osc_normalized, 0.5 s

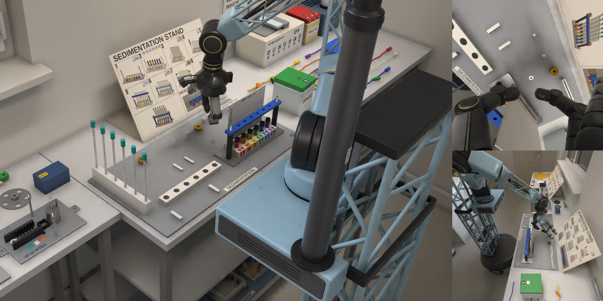R 584 -213 911, 4 -3 -100, 84 -54 5, 26, tips 0 -26 157, 30 125 157, 0 23 160, -30 125 157. Camera -419 969 1952, 49 -63 -60, -76 -65 6

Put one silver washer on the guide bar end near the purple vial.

[0.014, -0.085, -0.207, 0.026, 0.017, -0.557, 0.65, 0.000, 0.000, 0.000, 0.000, 0.000, 0.000, 0.000, 0.000, 0.000, 0.000, 0.000, 0.000]
